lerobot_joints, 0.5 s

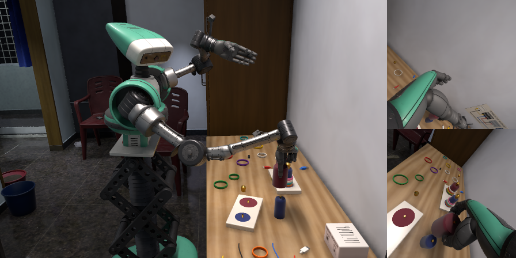R joints 55 26 -12 61 63 -98 -68, 585 -267 186, 0 -1 -100, 28 96 -1, 50, tips 15 15 124, 24 80 125, 7 79 125, -10 43 56, -22 42 51. L joints 108 30 -63 118 -128 85 -21, 459 -63 610, 50 -84 -20, -80 -54 26, 96, tips 15 12 123, 21 -106 124, 4 -106 125, -13 -107 122, -28 -104 102. Torso joints 303. Base. Camera 309 -1353 742, -5 94 -33, 100 4 -4
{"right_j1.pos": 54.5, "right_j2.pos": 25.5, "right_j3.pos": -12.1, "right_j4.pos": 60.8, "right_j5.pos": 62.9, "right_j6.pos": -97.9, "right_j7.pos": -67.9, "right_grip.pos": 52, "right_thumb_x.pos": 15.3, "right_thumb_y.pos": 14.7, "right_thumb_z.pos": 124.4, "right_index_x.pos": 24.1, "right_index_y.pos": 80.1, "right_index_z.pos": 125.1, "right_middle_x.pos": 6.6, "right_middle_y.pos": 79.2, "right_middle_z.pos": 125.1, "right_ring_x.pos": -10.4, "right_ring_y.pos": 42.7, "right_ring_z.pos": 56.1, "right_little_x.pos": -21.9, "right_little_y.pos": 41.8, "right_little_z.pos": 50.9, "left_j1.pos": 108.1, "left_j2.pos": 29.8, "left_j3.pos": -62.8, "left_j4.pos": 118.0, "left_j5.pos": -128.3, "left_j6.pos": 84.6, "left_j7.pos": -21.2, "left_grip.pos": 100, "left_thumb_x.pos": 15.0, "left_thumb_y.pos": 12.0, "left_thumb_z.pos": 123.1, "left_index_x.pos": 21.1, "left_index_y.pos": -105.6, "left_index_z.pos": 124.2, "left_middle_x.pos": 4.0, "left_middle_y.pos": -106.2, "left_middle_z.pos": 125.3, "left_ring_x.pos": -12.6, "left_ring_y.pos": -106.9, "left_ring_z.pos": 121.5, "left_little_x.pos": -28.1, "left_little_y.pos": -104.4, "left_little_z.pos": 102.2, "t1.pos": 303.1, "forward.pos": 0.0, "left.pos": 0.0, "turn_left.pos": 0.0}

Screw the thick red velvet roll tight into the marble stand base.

{"right_j1.pos": 56.5, "right_j2.pos": 29.1, "right_j3.pos": -26.3, "right_j4.pos": 63.6, "right_j5.pos": 78.8, "right_j6.pos": -110.7, "right_j7.pos": -88.4, "right_grip.pos": 37, "right_thumb_x.pos": 15.3, "right_thumb_y.pos": 24.7, "right_thumb_z.pos": 123.4, "right_index_x.pos": 23.5, "right_index_y.pos": 74.4, "right_index_z.pos": 124.5, "right_middle_x.pos": 6.6, "right_middle_y.pos": 74.2, "right_middle_z.pos": 124.2, "right_ring_x.pos": -10.6, "right_ring_y.pos": 42.8, "right_ring_z.pos": 56.1, "right_little_x.pos": -21.2, "right_little_y.pos": 41.0, "right_little_z.pos": 51.5, "left_j1.pos": 108.0, "left_j2.pos": 29.8, "left_j3.pos": -62.8, "left_j4.pos": 118.1, "left_j5.pos": -128.3, "left_j6.pos": 84.6, "left_j7.pos": -21.1, "left_grip.pos": 100, "left_thumb_x.pos": 15.0, "left_thumb_y.pos": 12.0, "left_thumb_z.pos": 123.1, "left_index_x.pos": 21.1, "left_index_y.pos": -105.6, "left_index_z.pos": 124.2, "left_middle_x.pos": 4.0, "left_middle_y.pos": -106.2, "left_middle_z.pos": 125.3, "left_ring_x.pos": -12.6, "left_ring_y.pos": -106.9, "left_ring_z.pos": 121.5, "left_little_x.pos": -28.1, "left_little_y.pos": -104.4, "left_little_z.pos": 102.2, "t1.pos": 303.6, "forward.pos": 0.0, "left.pos": -0.1, "turn_left.pos": 0.0}
